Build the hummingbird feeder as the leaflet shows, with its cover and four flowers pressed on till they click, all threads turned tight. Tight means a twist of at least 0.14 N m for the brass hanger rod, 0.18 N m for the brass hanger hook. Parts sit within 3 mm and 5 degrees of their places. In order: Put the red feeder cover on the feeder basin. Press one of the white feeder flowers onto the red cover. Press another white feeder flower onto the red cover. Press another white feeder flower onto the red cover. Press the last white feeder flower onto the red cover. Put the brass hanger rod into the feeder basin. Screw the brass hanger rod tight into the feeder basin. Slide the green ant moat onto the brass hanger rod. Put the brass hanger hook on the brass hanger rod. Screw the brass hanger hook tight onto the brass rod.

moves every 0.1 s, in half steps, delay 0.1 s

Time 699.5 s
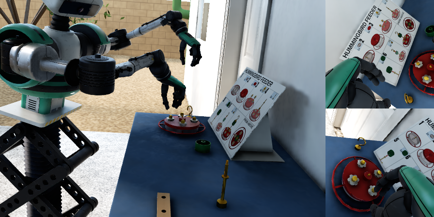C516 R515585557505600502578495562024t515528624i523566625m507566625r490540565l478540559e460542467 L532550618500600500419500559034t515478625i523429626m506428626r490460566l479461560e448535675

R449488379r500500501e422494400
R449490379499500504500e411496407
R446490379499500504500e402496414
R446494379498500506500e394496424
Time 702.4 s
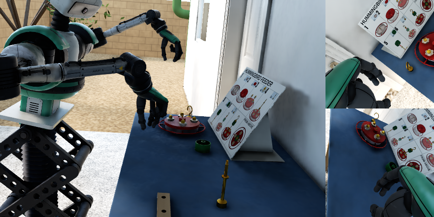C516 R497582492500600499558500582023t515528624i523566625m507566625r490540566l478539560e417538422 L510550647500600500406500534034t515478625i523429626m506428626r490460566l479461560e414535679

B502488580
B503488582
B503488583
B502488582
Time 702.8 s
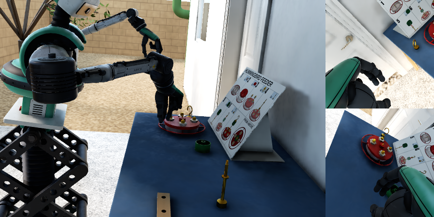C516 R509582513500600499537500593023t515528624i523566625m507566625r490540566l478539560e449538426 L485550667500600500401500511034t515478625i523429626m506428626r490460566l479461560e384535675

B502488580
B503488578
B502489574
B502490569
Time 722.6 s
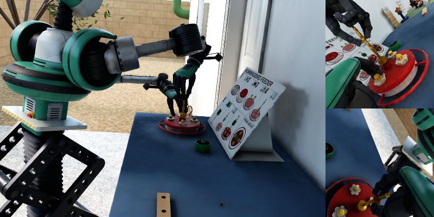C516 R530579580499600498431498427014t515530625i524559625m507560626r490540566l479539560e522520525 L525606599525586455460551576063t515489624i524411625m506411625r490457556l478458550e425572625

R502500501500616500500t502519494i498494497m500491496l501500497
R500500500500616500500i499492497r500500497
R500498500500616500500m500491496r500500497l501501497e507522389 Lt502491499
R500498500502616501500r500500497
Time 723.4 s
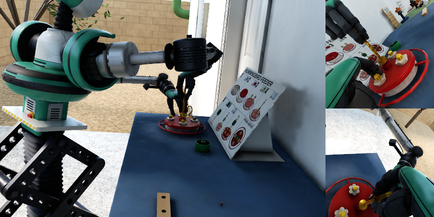C516 R530579580499600500436499576010t515534624i524559624m506560625r490540560l479539554e522526486 L525606599525586455460551576063t516489624i524411625m507411625r490457556l478458550e425572626

R500498503501598498500
R499500502501590498500
R500500503500586500500r500501499l500501499
R502500501500588500500e500506494
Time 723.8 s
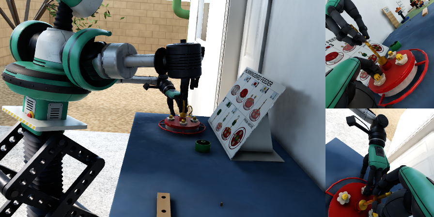C516 R530579580501600502510498599010t515534624i523559624m506560625r490541557l479540552e517529473 L525606599525586455460551576063t516489624i524411625m506411625r490457556l478458550e425571625

R502500501500592500500e509504514
R503502503498598499500r499501499l500501499
R503502503498606499500
R504502501498612499500
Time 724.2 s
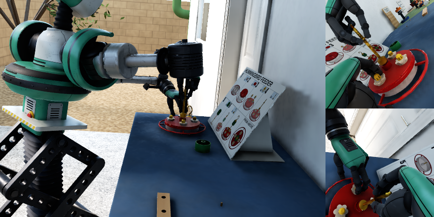C516 R530579580501600502572498570010t515534624i523558624m506560625r490542556l478542551e518529475 L525606599525586455460551576063t516489624i524411625m506411625r490457556l478458550e425571625

R504502501497616500500 Lt501491500
R504502501496618499500e516448628 Lt500491500
R504502501496618499500 Li498509500
R504502501496618499500e497470619
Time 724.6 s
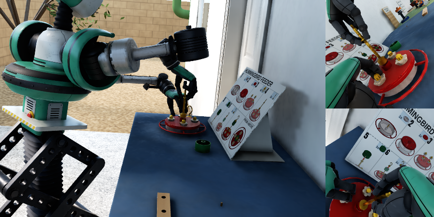C516 R530579580502600501600498493010t515534624i523558624m506559625r490542556l478542551e523520496 L525606599525586455460551576063t516489624i524411625m506411625r490457556l478458550e425571625

R503502500494618500500e482458612
R501502498494618500500e472452603
R501502498494618500500e469462587
R501500498496606502500e477482562
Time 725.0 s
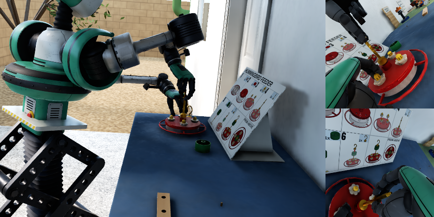C516 R530579580502600499567498426010t514534624i523558624m506559625r490542556l478542551e521512519 L525606599525586455460551576063t516489624i524411625m506410625r490457556l478458550e425571625

R498502499497582503500e480486547
R498502499497556503500e467462540
R501500498499530502500
Re489486509
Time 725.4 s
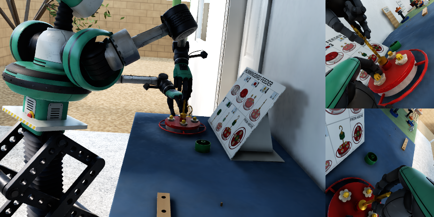C516 R530579580501600498512497401010t515534624i523558624m506559625r490542556l478542551e515506530 L525606599525586455460551576064t516489624i524411625m507410625r490457556l478458550e425571625

hold
hold
Lm501509499
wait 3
Rt503517494i499495498r500501500
hold
Rt502514495i499496499m499493497
R500500500499498502500t501506499i500498500m500497499 Lt500491500
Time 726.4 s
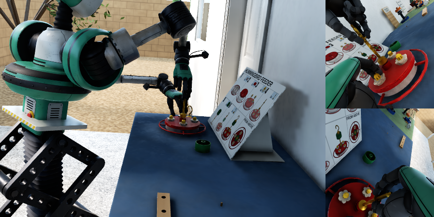C516 R530579580500600498507498400010t515534624i523558624m506559625r490543556l478542551e514504531 L525606599525586455460551576064t516489624i524410625m506410625r490457556l478458550e425571625

R501500498499492502500t500499500i500501500m500501500r500499500
R501500498500470500500t500499500 Li497510501
R503500500500442500500t500499500i500502500m500502500 Li497510500
R502500501500414500500t500499500i500503500m500503500e496476468
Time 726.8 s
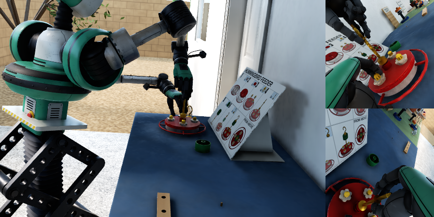C516 R530579580501600497523497403014t514531624i523559624m506560625r490542556l478542551e514503530 L525606599525586455460551576064t515489624i524410625m506410625r490457556l478458550e425571625

R500500500502394501500i500502500
R500500500502384501500t500499499e519500421 Lt500491499i498509500
R500500500502380501500e537536397
R500500503502380501500e543566381 Li498510500
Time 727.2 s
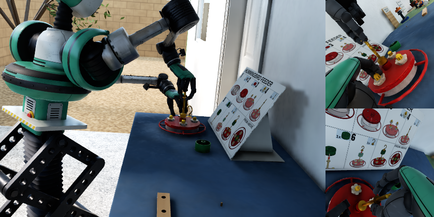C516 R530579580502600498579498438018t515530624i523561624m506563625r490542556l478542551e515500519 L525606599525586455460551576064t515489624i524411625m506410625r490457556l478458550e425571625

R500500503503380500500e535586369
R502500501503380500500i500501500m500501500r500499502l500499501
R501498498503382500500i500502500r500498503
R500498500503388500500t500500501i500502501r500499506l501498505
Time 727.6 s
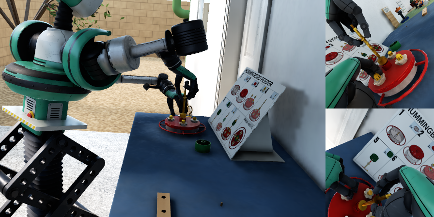C516 R530579580502600500594498533018t515529624i523562624m506564625r490541557l478541551e521515492 L525606599525586455460551576064t515489624i524411625m506410625r490457556l478458550e425571625

R502500501503394500500m500501500
R503500500502400501500r500499503l501499503
R504498501503408503500i500501500r500500502l500500502
R504498501503412503500t500499500r500500502l500500503
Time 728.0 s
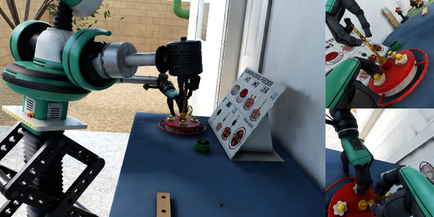C516 R530579580502600500552499585020t515529624i523564625m506565625r490540562l479540556e518527474 L525606599525586455460551576064t515489624i524411625m506410625r490457556l478458550e425571625

R503500503503412503500r500500502l500500502
R503500503503410503500r500500502l500500502
R504500501503406503500r500500502e520508538 Le500504497
R503500500500396503500
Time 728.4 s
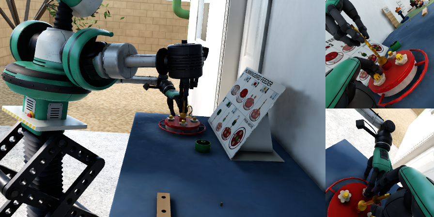C516 R530579580501600502481499598021t514529624i524565625m506565625r490540565l478540558e518529474 L525606599525586455460551576064t515489624i524411625m506410625r490457556l478458550e425571625

R502502501500386503500
R502498504502380504500l501499501
R500500503502380504500
R500500503500380503500e515496619
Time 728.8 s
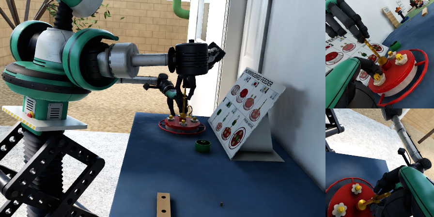C516 R530579580499600502414498551021t514528624i524565625m506565625r490540566l479539560e524530490 L525606599525586455460551576064t515489624i524411625m506410625r490457556l478458550e425572625

R500500503499386502500e505490613 Lt501491500
R500500503499408502500e498484591
R502500501497434500500
R503500500497464500500
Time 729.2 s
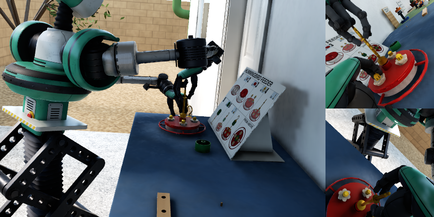C516 R530579580497600500402497479021t514529624i524565625m506565625r490540566l479539560e526528512 L525607599525586455460551576064t515489624i524411625m506410625r490457556l478458550e425572625

hold
hold
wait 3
R500502500
hold
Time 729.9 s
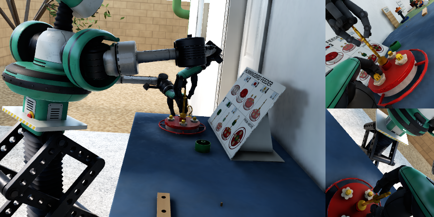C516 R530579580497600499405497469021t514529624i524565625m506565625r490540566l479539560e525528516 L525606599525586455460551576064t515489624i524411625m506410625r490457556l478458550e425572625

R502502501
hold
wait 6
R501500498t501505500i500496500m500496500
R500500497500502500500
